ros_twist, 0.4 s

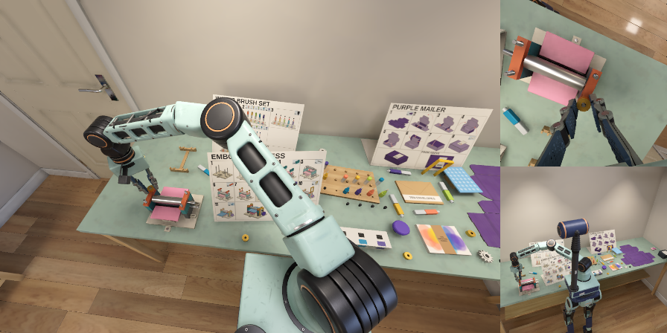R 320 569 134, 0 0 -100, -62 78 0, 25. Base. Head 6 53. Camera -6 143 756, 60 6 -80, 11 -99 0

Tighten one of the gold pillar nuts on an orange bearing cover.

twist: {linear: {x: 0.001, y: 0.001, z: -0.001}, angular: {x: -0.02, y: -0.01, z: -2.20}}
gripper: {position: 0.013}
cmd_vel: {linear: {x: 0.000, y: 0.000}, angular: {z: 0.000}}
head: {pan: 0.00, tilt: 0.00}
